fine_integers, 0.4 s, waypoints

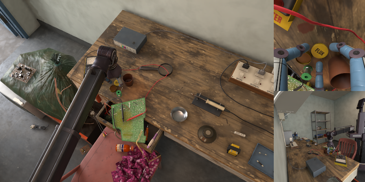R 558 812 24, 0 0 -100, 100 -9 0, 51, tips 0 -33 146, 29 17 147, -29 17 147. Camera 631 169 1059, 2 47 -88, 97 -22 -10
55801,81178,2413,-23184,-21198,3,5055,0,-3277,14648,2906,1667,14663,-2909,1673,14671

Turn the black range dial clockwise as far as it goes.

55797,81205,1614,-23183,-21198,3,5053,0,-3268,14645,2849,1645,14660,-2856,1642,14670
